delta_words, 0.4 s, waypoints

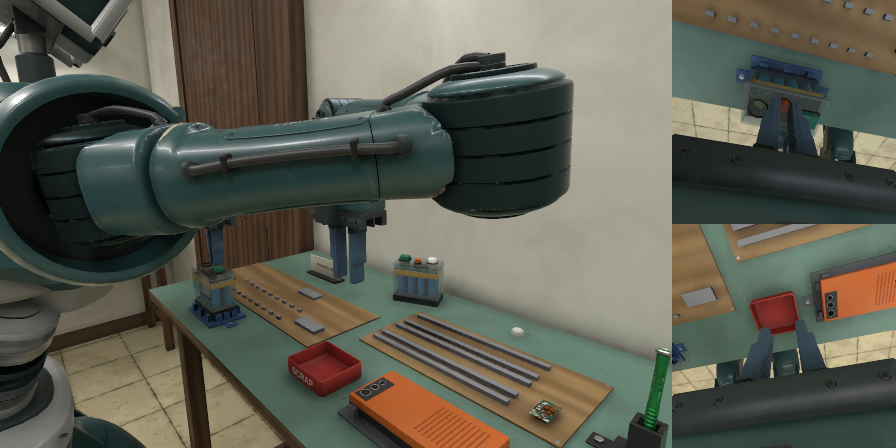R 12 187 549, 0 100 0, 62 0 -78, 27. L -254 232 793, 0 100 0, 62 0 -78, 10. Base. Camera 347, -1 21 98, 100 3 0

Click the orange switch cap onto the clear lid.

R right 0 tipleft 1 L down 21 tipaway 0 close 3 B500500500
